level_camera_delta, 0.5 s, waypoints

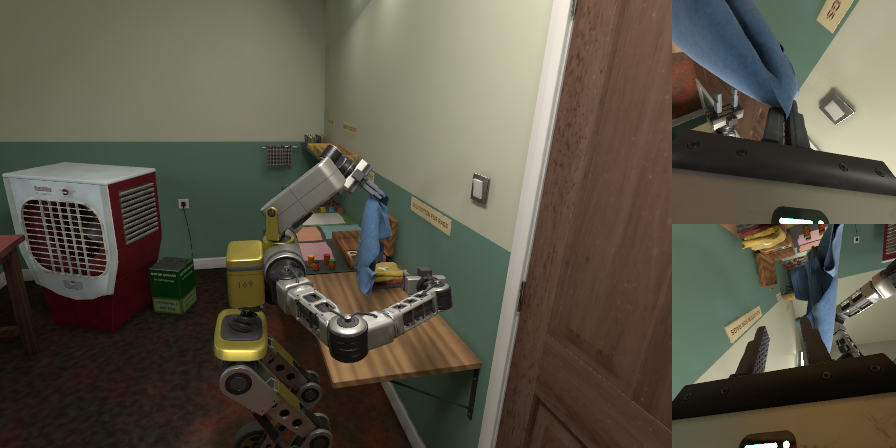R 250 524 1136, -13 16 98, -99 0 -13, 39. L 155 324 1331, 80 57 -19, 60 -74 29, 4. Base. Camera 1570, 1 31 95, 100 -3 0

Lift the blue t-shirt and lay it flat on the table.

R527439574499471500503 L500500500500500500496 B500500500
